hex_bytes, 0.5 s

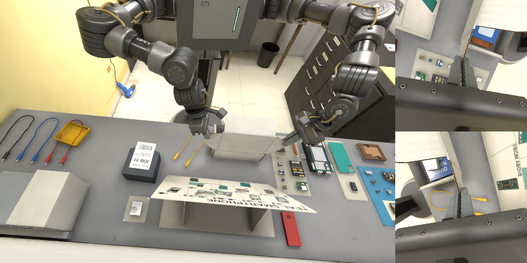R 77 562 360, 35 93 -8, -18 -2 -98, 3. L 375 563 341, -36 93 -3, -6 1 100, 4. Base. Camera 1584, 6 83 55, 100 -7 0

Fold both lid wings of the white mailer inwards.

82072B81067F7FEBE0F138278D980498D808417FC9800800800
